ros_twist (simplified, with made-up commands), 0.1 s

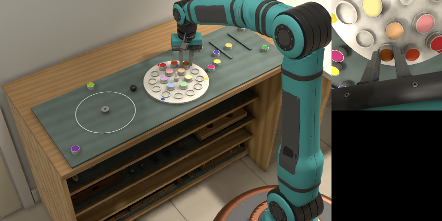R 684 106 39, 0 0 -100, 31 95 1, 25. Camera -590 687 1123, 68 -26 -69, -38 -93 -2

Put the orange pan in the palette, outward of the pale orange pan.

twist: {linear: {x: 0.000, y: -0.003, z: -0.002}, angular: {x: 0.00, y: 0.00, z: 0.00}}
gripper: {position: 0.040}
